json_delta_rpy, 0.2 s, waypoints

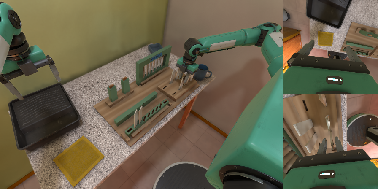R 473 -325 123, 0 0 -100, -100 3 0, 28. L 680 318 353, 0 0 -100, 0 -100 0, 110. Camera 201 340 701, 45 -50 -74, -72 -70 3

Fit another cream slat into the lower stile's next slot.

{"right": {"position": {"x": -0.1, "y": 0.0, "z": -0.1}}, "left": {"position": {"x": 0.1, "y": 0.0, "z": 0.0}, "rotation": {"roll": 0.0, "pitch": -0.1, "yaw": 0.0}}}
